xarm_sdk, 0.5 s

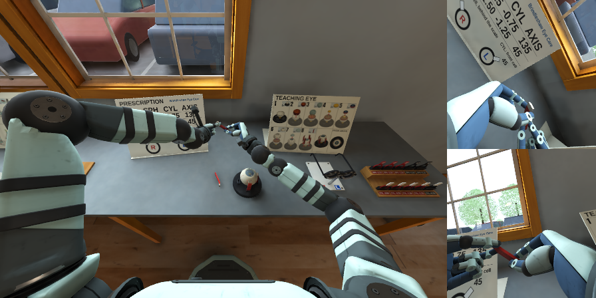R 637 -18 206, 45 83 -35, 88 -33 34, 0, tips 14 28 105, 14 43 106, 6 37 57, -8 35 50. L 635 25 230, 67 -73 -14, -43 -53 73, 4, tips 13 -26 104, 13 -49 105, 5 -37 55, -8 -34 50. Base. Head 0 49. Camera 134 -1 647, 66 0 -75, 0 -100 0
right.set_servo_cartesian([637.5, -18.4, 205.7, 135.6, -61.0, 109.8])
right.set_gripper_position(0)
right.move_thumb(13.6, 28.2, 105.1)
right.move_index(14.4, 43.4, 105.6)
right.move_middle(5.7, 37.2, 56.9)
right.move_ring(-8.1, 35.0, 50.3)
left.set_servo_cartesian([635.1, 24.6, 229.6, 100.7, -42.3, 35.3])
left.set_gripper_position(41)
left.move_thumb(12.6, -26.2, 104.3)
left.move_index(13.4, -48.7, 105.0)
left.move_middle(5.1, -36.8, 55.0)
left.move_ring(-8.1, -33.7, 49.7)
base.move(0.0, 0.0, 0.0)
head.move(-0.1, 48.7)

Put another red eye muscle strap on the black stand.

right.set_gripper_position(153)
right.move_thumb(12.7, 18.6, 104.6)
right.move_index(12.3, 58.1, 105.1)
right.move_middle(5.7, 37.2, 59.9)
right.move_ring(-8.1, 34.0, 53.3)
left.set_servo_cartesian([635.0, 24.7, 229.7, 100.7, -42.2, 35.3])
left.set_gripper_position(0)
left.move_thumb(13.5, -33.1, 102.5)
left.move_index(14.0, -42.8, 102.9)
left.move_middle(5.1, -37.7, 53.7)
left.move_ring(-8.1, -34.7, 48.4)
